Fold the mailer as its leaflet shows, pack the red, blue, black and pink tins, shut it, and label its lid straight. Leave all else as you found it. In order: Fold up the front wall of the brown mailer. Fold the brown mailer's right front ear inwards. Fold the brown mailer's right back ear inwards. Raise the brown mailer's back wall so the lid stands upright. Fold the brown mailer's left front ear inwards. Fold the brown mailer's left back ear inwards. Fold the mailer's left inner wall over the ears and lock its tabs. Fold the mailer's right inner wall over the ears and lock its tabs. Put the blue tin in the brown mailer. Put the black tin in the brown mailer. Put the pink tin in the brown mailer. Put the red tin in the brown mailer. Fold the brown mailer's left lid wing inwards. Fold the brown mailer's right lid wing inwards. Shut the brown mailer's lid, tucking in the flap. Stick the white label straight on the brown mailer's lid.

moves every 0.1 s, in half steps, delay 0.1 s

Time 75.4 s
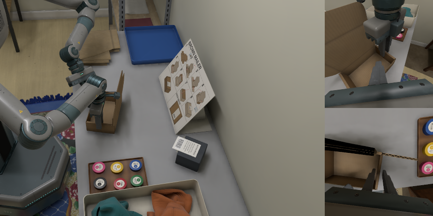C548 R456812502500600500492500400026e412738429 L449802526544574450430494429000e427739642

R458442414530496470500 L519496650535472561500
R461452404532494469540 L516494645531470559500e513394550
R499474411521496477500 L511490629519466549500
R546498421506498485500 L508486611506460535500
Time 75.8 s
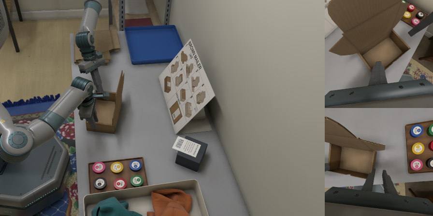C548 R451801491513598513494514401041e399733409 L453802548524592470444487418000e430722651

R583516431495502494500 L505484598495454524500
R601526435489502496500 L505486594490452517500
R607528433488504497500 L502486590490452513500
R607528433486502498500 L502486583490454513500
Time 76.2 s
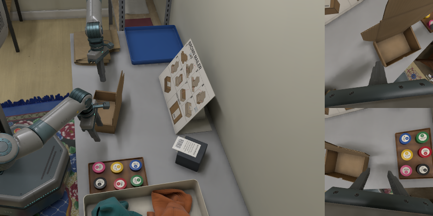C548 R461801479519597515496516401066e394731404 L454799565514596474467480408000e425715662

R606528429486502498500e545488534 L500490560493466508500
R606528431485502496500e549488539
R608528430486504495500e551488542 L500500513498492501500
R609530432486504495500
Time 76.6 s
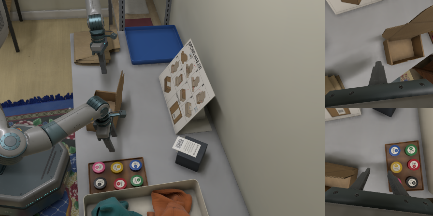C548 R478805469520598508495509401066e400730408 L454797576515595473487475404000e417714672

R609528429486504495500
R603526434486502495500
R574520452
R541510472493502498500
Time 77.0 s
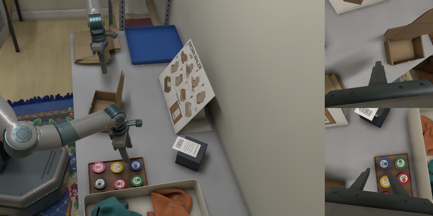C548 R495810458521598501493503400066e407729416 L455797576515595473489474404000e417714672

L497500500
hold
hold
hold
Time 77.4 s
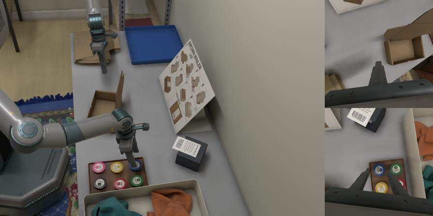C548 R500811455522597498493500400066e410729419 L455797576515595473488474404000e417714672

hold
hold
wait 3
R503530498
R508556494500502500500
